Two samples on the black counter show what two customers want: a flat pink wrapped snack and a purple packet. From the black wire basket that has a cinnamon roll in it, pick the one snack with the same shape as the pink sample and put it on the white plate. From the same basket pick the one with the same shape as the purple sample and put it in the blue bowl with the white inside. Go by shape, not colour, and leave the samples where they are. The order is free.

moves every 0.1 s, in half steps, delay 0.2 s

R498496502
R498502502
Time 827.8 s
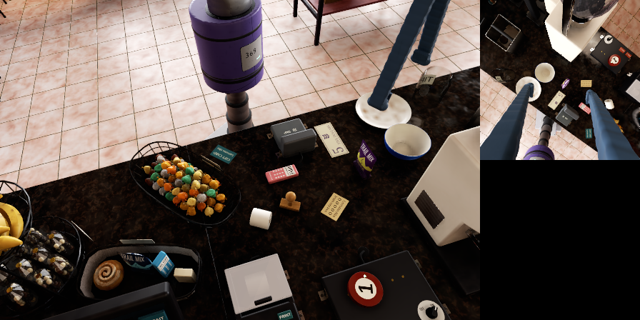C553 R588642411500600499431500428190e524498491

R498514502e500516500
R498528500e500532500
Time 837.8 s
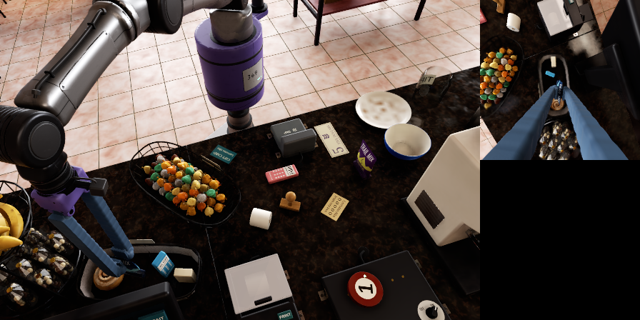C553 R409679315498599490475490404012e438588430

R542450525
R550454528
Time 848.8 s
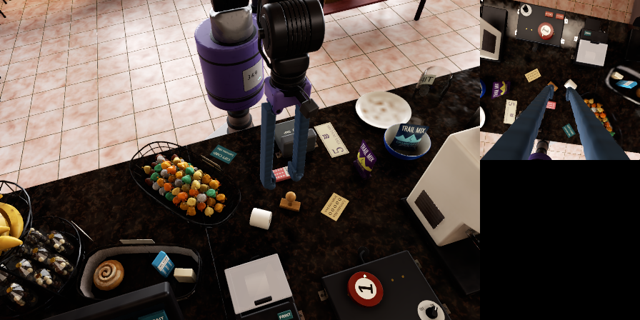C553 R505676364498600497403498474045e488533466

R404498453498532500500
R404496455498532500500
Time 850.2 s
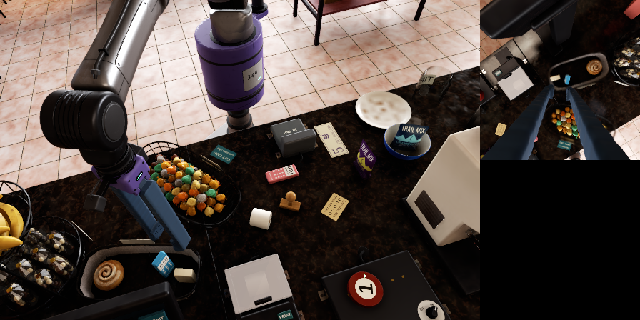C553 R433682327501600501411501545045e450576433

R473536486498502502500
R487528493
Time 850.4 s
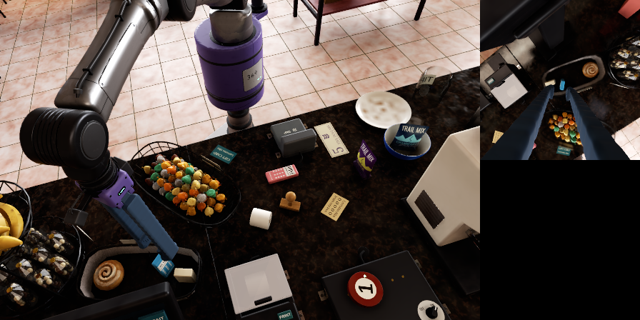C553 R428687324501600501412501547045e447584430

R496516498
hold
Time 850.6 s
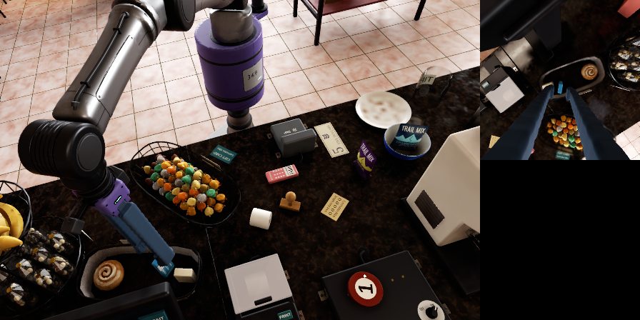C553 R426691323501600500412501547045e446586429

hold
hold
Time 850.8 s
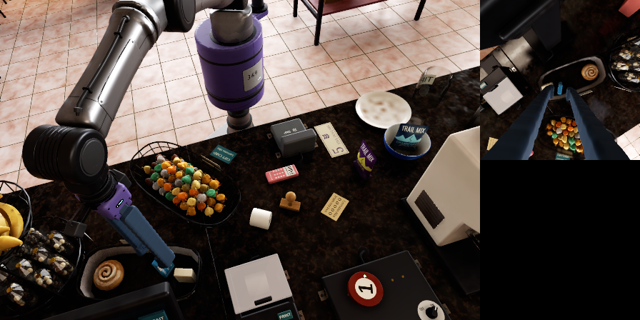C553 R426691323500600500412500547045e446586429

hold
hold
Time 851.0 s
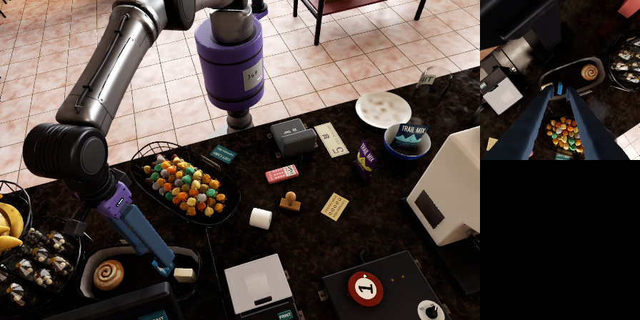C553 R426691323500600500412500547045e446585429

R500498500
hold
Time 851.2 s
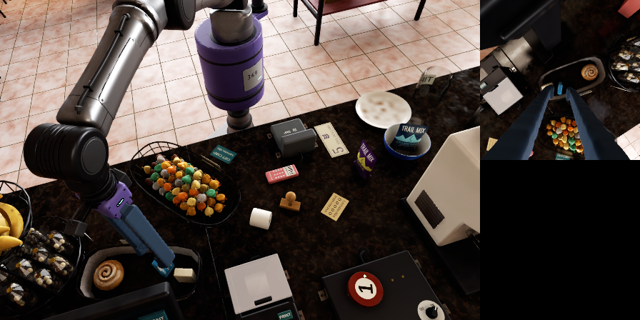C553 R426691323500600500412500547045e446585429

hold
hold
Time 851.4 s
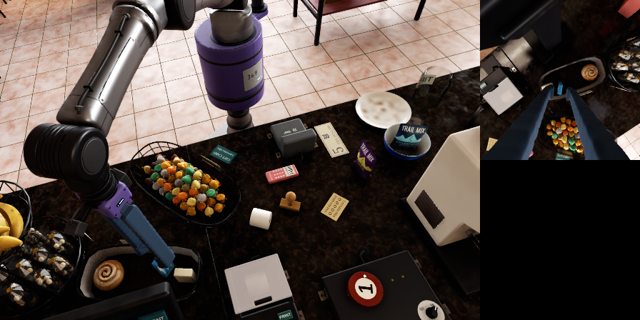C553 R426692323500600500412500547045e446585429

R498514502
R498532500500502500500
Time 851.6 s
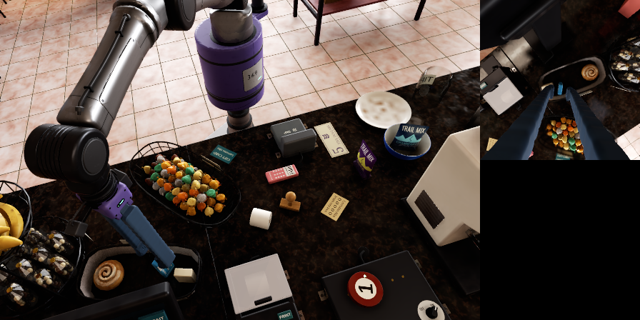C553 R426692323500600500412500547045e446585429

R498542500500504500500
R500540500
